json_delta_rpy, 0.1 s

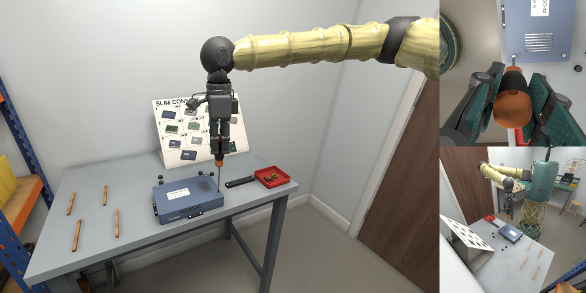R 658 -293 221, -2 0 -100, 70 -71 -1, 30. Base. Camera 329 110 472, 57 -70 -44, -77 -63 1

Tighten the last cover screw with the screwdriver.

{"arm": {"position": {"x": 0.5, "y": 0.8, "z": -0.7}, "rotation": {"roll": 0.0, "pitch": 0.0, "yaw": 11.5}, "grip": 0.19}}
